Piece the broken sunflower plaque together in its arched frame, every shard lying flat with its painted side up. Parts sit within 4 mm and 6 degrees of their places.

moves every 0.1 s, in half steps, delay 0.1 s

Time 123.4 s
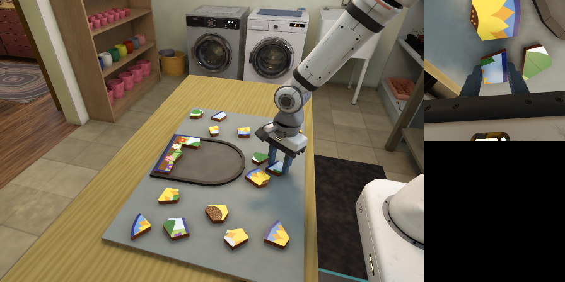C537 R546630389500600500437500578039e591495367

R502502504
R502494504499500498495
R500484504
R495476504500502500500
R487474510500506500500
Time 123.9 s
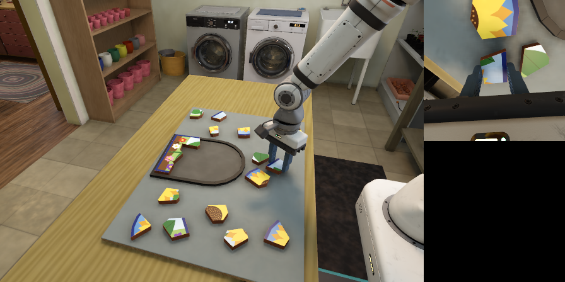C537 R545627389501600499438501578039e592494366

R457476527500522500500
R426482544500538500500
R408488554498546501500
R405492556498546501500
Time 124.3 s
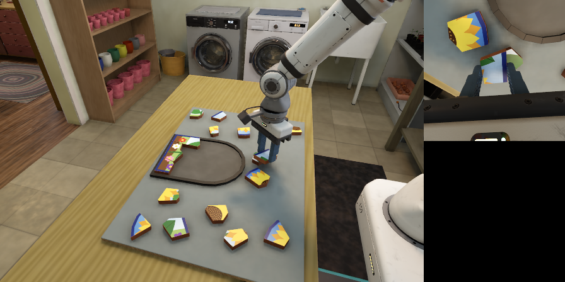C537 R532622396500600499458501591039e587496369

R407498555500546500500
R407502555500548500500
R407506555500548500500
R408510554500546500500
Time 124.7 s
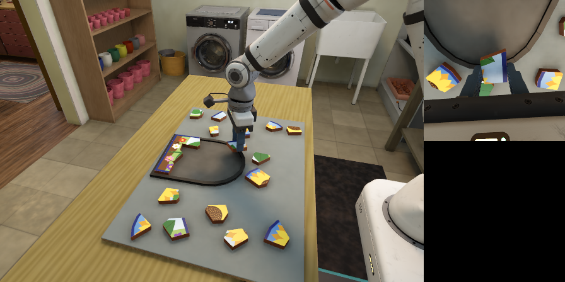C537 R512622408501600499491501600039e574505377

R413512550501544502500
R422514546501540502500
R445512534500528500500
R466510522500516500500
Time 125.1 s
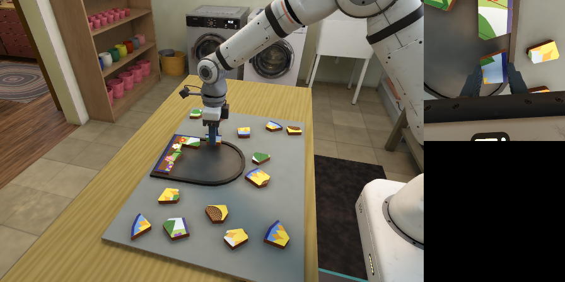C537 R497624416501600499517501599039e565512382

R485506511501508502500
hold
R501502502
hold
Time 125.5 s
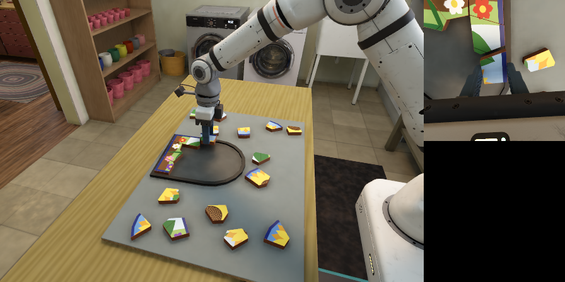C537 R494625417500600499522501598039e562516383

hold
R499504503
R499508503
R499510503
R501512502
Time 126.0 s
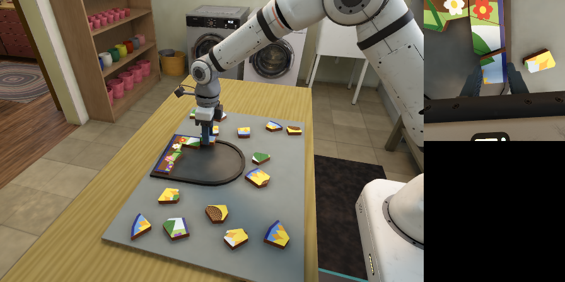C537 R494626417500600499522501598039e562516384

R500512500
R498512501
R498512501
R501512502
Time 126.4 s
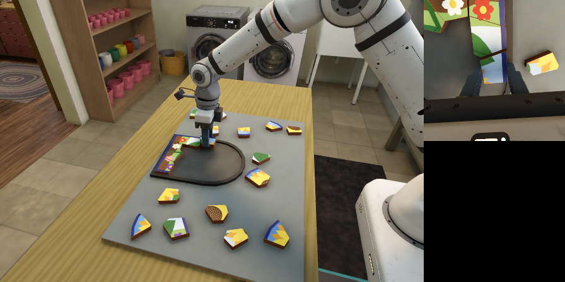C537 R494627417500600499522501598039e561517384

R500510504
R499510507
hold
hold
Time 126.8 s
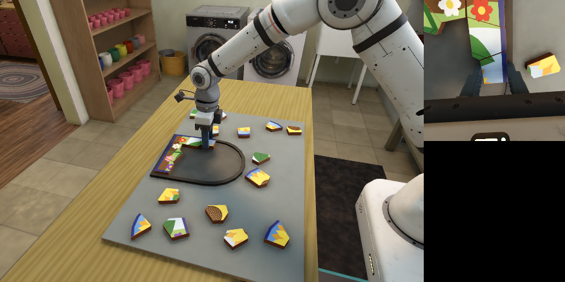C537 R494629418500600499522501598039e560518385

hold
R502502504500500500510
R502502504500500500505
hold
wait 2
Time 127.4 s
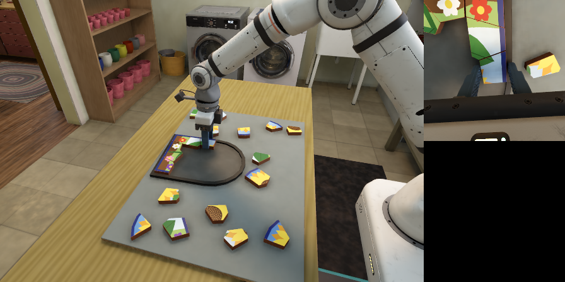C537 R494629418500600499522501597044e560518385

hold
R498500501
R499496503
R502486504
R509476505500502500500
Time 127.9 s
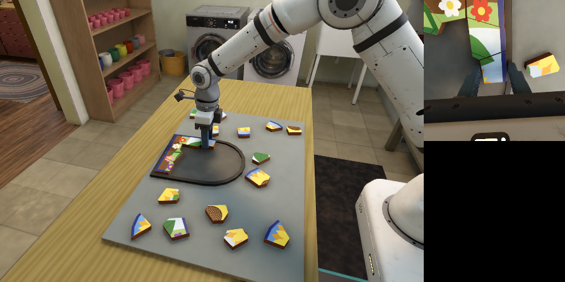C537 R494628418500600499522501598044e561517384

R534472515500510500509
R570476531499520498500
R596480545499528498500
R605488550500530500500
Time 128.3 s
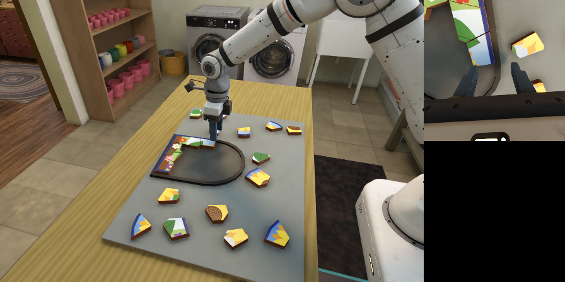C537 R504622422500600499532501595053e566513384

R607496549500530500500
R607502549499530498500
R607508549499530498500
R605514550500530500500
